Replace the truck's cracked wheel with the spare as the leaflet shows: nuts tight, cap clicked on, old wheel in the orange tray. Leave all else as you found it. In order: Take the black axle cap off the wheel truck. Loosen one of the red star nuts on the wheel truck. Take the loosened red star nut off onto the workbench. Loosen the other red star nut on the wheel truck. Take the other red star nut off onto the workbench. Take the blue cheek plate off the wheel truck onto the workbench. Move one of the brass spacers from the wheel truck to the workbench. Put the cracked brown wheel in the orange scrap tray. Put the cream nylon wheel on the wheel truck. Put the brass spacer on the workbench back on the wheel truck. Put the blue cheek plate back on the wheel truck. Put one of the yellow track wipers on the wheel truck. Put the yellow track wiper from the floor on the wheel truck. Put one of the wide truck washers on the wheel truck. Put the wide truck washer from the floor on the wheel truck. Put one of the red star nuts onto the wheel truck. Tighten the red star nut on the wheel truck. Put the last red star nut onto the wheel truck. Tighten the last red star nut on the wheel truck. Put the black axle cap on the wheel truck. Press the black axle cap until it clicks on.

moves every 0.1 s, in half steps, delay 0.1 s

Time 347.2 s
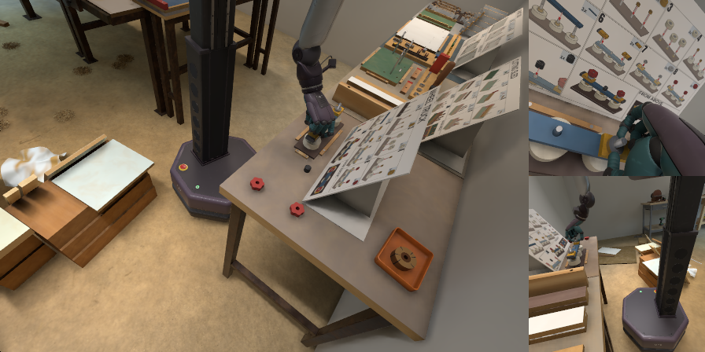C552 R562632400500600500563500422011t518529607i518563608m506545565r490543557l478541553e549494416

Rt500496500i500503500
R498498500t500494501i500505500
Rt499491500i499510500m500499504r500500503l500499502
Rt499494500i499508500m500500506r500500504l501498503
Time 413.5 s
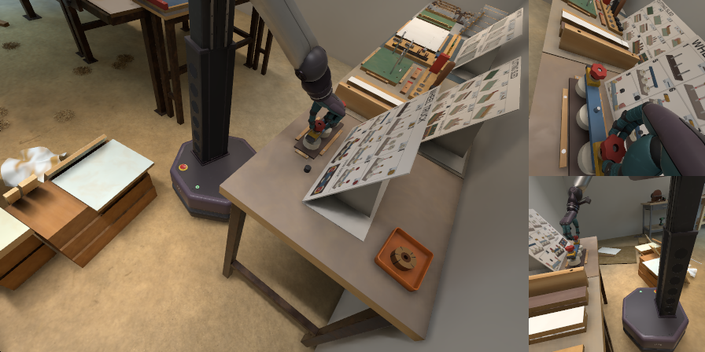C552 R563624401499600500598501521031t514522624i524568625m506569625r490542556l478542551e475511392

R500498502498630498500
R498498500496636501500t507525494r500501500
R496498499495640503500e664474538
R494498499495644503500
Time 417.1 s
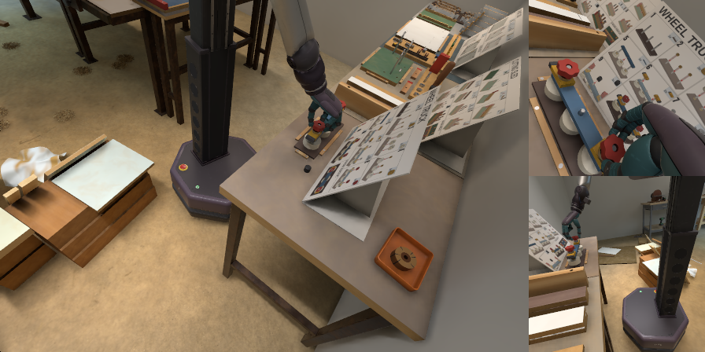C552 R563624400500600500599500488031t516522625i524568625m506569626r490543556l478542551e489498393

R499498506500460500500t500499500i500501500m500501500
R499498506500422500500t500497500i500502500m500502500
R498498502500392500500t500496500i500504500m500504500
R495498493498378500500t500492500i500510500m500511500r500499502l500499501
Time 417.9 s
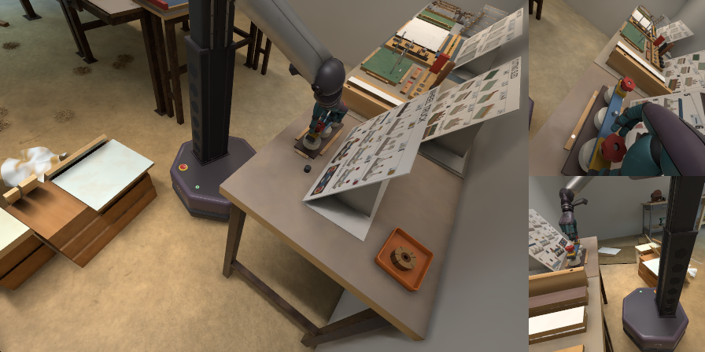C552 R563624400500600499559501580052t515512625i524579626m506580626r490542561l478540555e474525392

R501498504502350500500l501499503
R501496504502350500500r500499503e649492502
R501496504500350502500r500500502
R502496502500352502500l500500501
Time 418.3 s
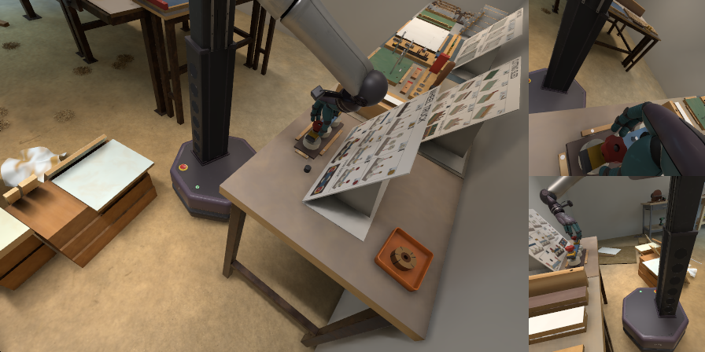C552 R563624400501600500476500597050t515514625i524579626m506580626r490540564l479539558e495529390

R502498502500350502500l500500501
R502498502500350502500l500500501
R502498502498350502500
R502498502498350502500r500500501
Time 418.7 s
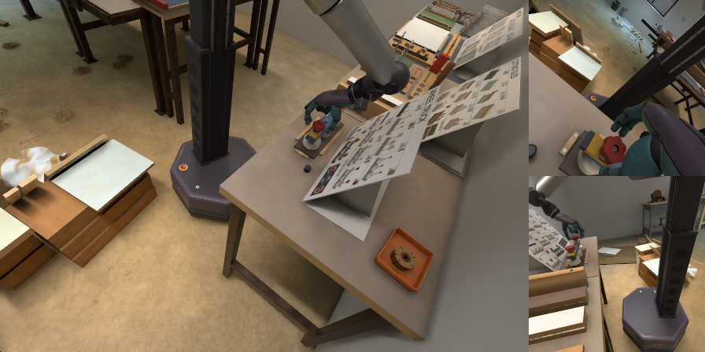C552 R563624401501600500410500544050t515514625i524579626m506580626r490540565l479539559e515524393

R500498502498350502500
R500498502500350502500
R500498502500350500500
R500498502500352500500e507440509
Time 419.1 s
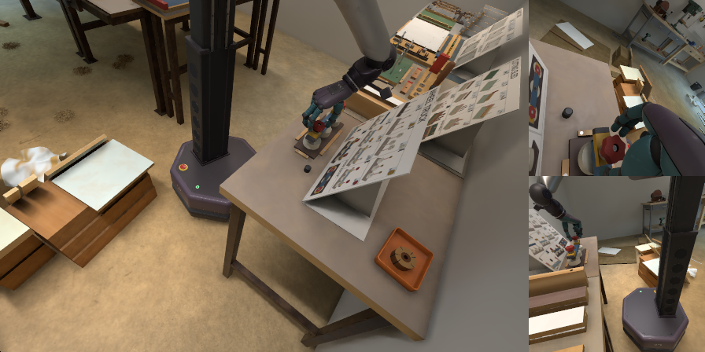C552 R563624400500600500409500459050t515514625i524579626m506580626r490540566l479539559e524515396

R500498502500352500500
R498498502500352500500
R497498504500352500500e470440500
R497498506500352500500
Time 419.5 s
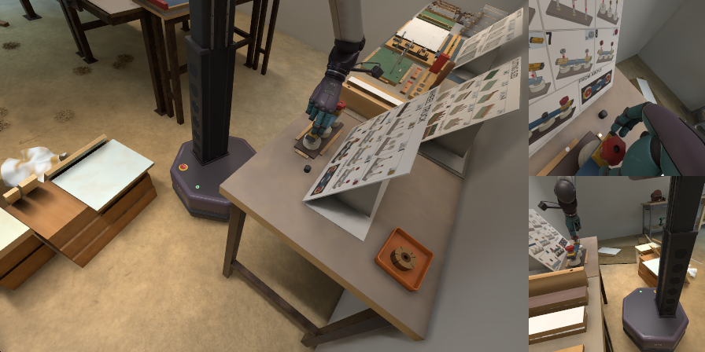C552 R563624400500600500473500404050t515514625i524579626m506580626r490540566l479539559e524505397

R497498506500352500500e437452491
R497498504500352498500
R495500503500352498500
R495500505500350498500e376488478
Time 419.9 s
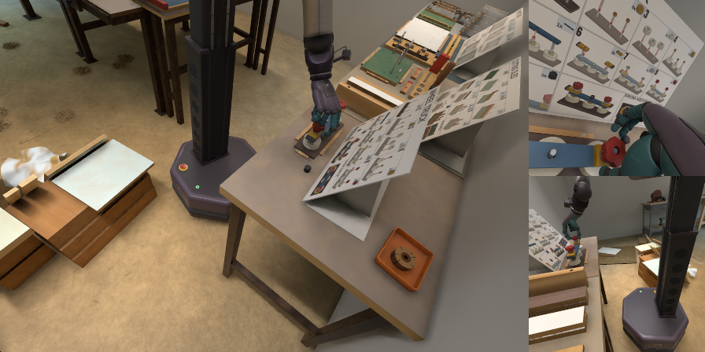C552 R564624400500600500557500418050t515514625i524579626m506580626r490540566l479539559e515496396

R493500505500352500500
R490500503500356500500
R488500498500362500500e319600482
R487500492500366500500e344632489
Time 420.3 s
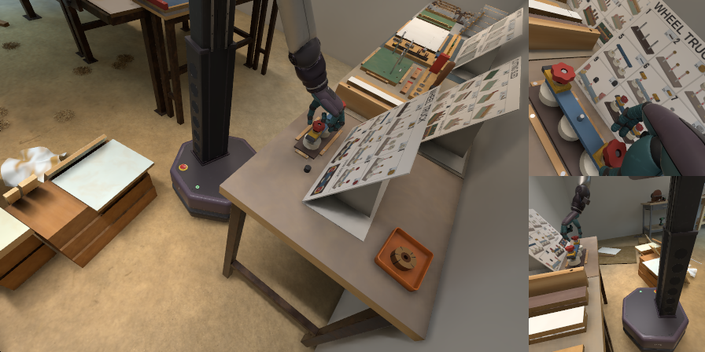C552 R564624402500600500600500490050t515514625i524579626m506580626r490540566l479539559e495496393

R491498491500366500500
R495496491500362500500
R499498496502362500500
R500496498504398499500
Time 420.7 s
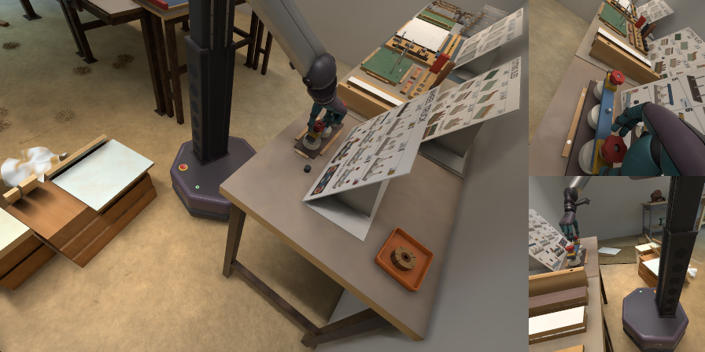C552 R563625401499600498576502565050t515514625i524579626m506580626r490540566l479539559e476516391

R500496502504444499500
hold
hold
hold
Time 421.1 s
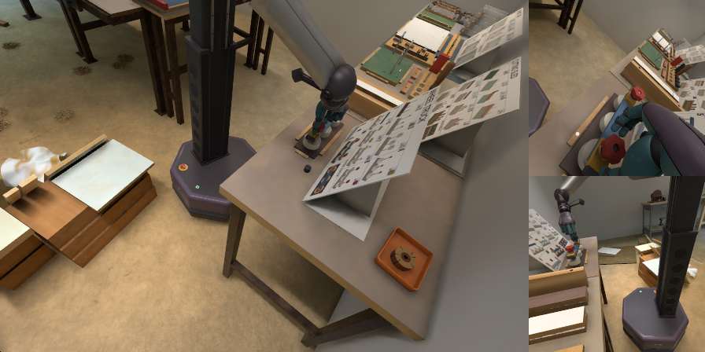C552 R563624401501600500549500587050t515514625i524579626m506580626r490540566l479539559e481523391

hold
hold
Rt500505500i500495500m500494500
Rt500512500i500488500m500487500
Rt499512500i500487500m500487500
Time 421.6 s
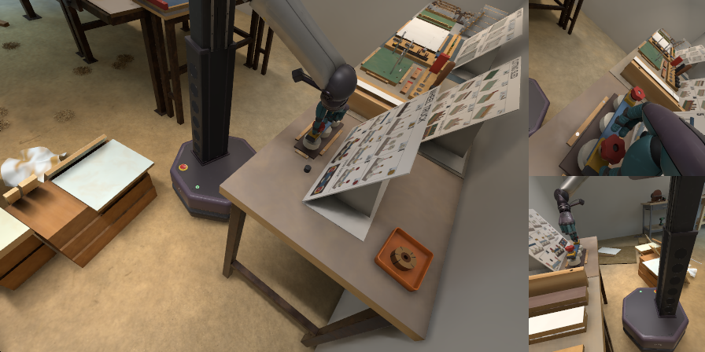C552 R563624401500600500549500587048t516515625i524578626m506579626r490540566l479539559e482523391

Rt499511500i500494500m500494500
Rt500504498m500497498
Rt501514496i499493498m500493497r500501498l500501499
Rt502523493i498488497m500488495r500500497l501500497
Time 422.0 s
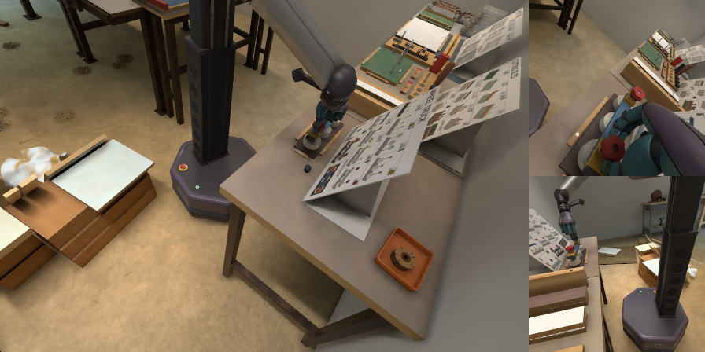C552 R563624401500600500549500587033t515522625i524570626m506570626r490540566l479539559e482523391

Rt502527492i498487496m500487495r500500497l501500497
R500498502500504500500t502527492i498486496m500486495r500500497l501500497
R500498500500542500500r500500497
R500498500500588502500r500500497l500500498
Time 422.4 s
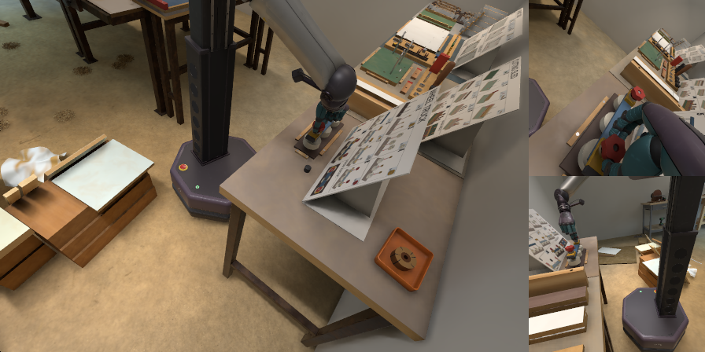C552 R563625401500600500550500587031t515523624i524569625m506569625r490540563l479539556e482523391

R500498500498622500500r500500497l500500498
R502498502500634500500
R502498502500636498500r500501497l500501498
R502498502500634498500
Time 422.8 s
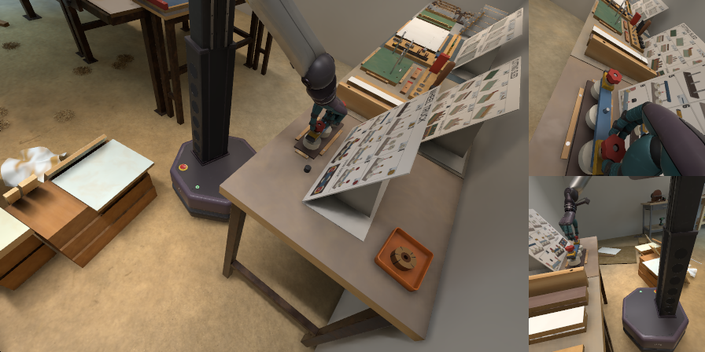C552 R563625401499600500590501544031t515523624i524568625m507569625r491540559l479539554e475514392

R502498502500636498500e663388518
R502498500498638500500t505528492i498489497r499501499l500501499e674424525
R498498498496642501500
R496498497495644503500
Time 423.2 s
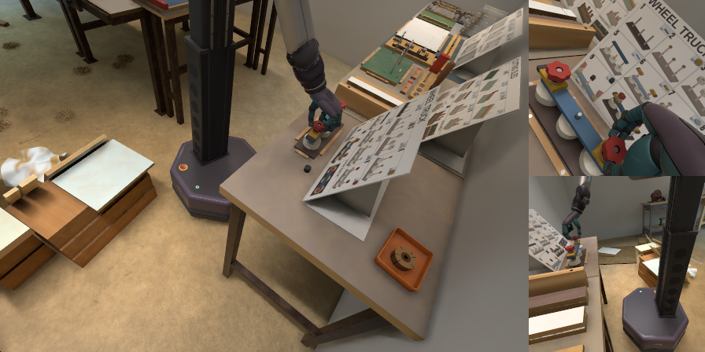C552 R564625401501600502594500466031t512522624i524566625m507568625r490541557l479541552e497495393

R496498499497644504500t506528492r500501499l500501499e622514526
R496498499497644504500
R498498502500644502500t505529491m499488496r500502499e577542515
R497498504500644502500
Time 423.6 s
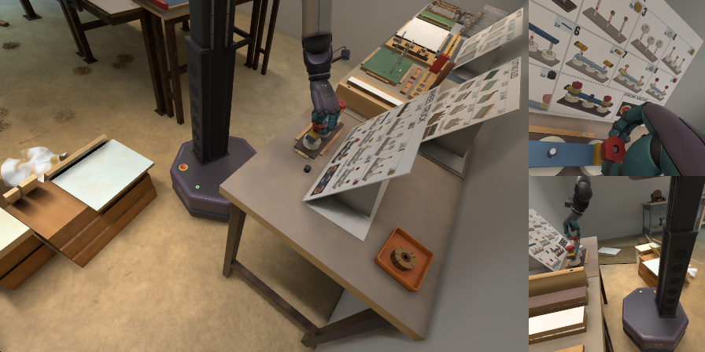C552 R563625400501600500537500407031t515521625i524567625m507568625r490542556l478542551e518495397

R499500504500644502500e544556504
R499500504500644502500
R499498504502644502500
R499498504502644500500e503564492
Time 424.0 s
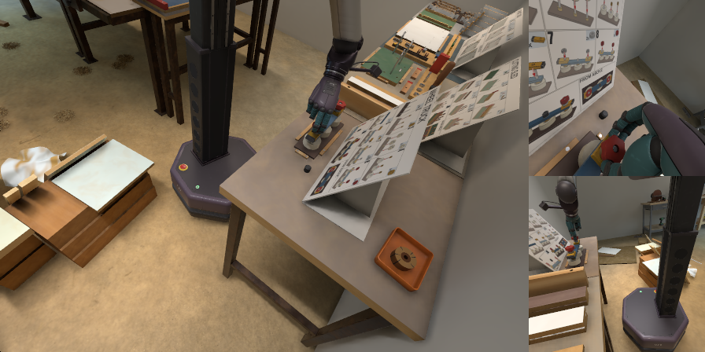C552 R563625400501600499455499411031t516522625i524567625m506568625r490543556l478542551e527504398

R501498504502644500500
R500500502502646498500
R502500502502646498500
R502500502502646498500
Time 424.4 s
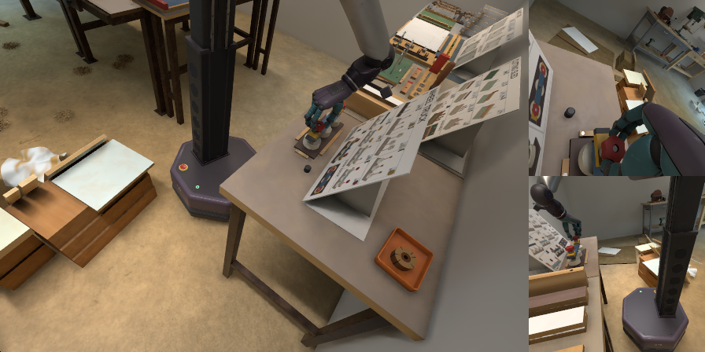C552 R563625400500600499403499475031t516522624i524568625m506568626r490543556l478542551e526514397

R502500502502644498500t502528491
R502498502500644498500
R502498500500644498500
R500498500500644498500t501520495i499491497m500491496
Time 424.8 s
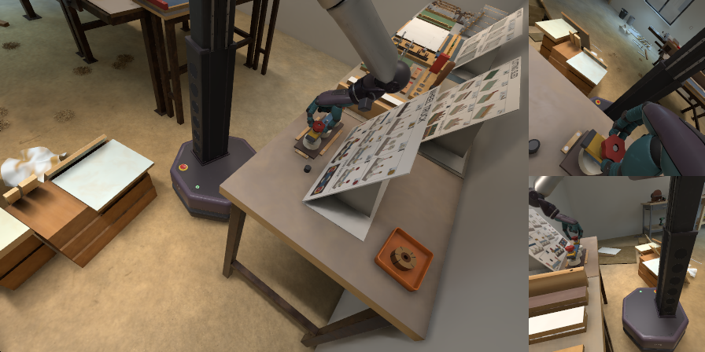C552 R563625400499600499417500556031t516523624i524568626m506568626r490543556l478542551e518521394

R500498500500644498500e378520480
R500498500500644498500t501519495
R500498500500644498500t502522494i499489497m499489496
R500498500500644498500t502525493i498488497m499488496
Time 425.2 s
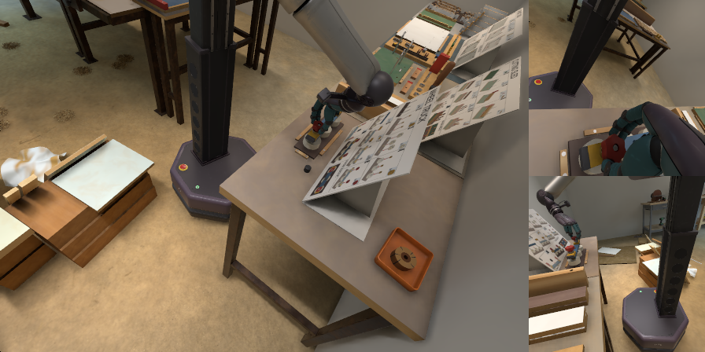C552 R563625401499600499488501599031t516523624i524569625m506569625r490543556l478542551e499525390

R500498500500644498500t501522495i498490498m499489497
R500498500498644498500t502524493i498488497m500488496
R500498500500616498500t503527492i498487497m500486495
R502498498500570498500t506527492
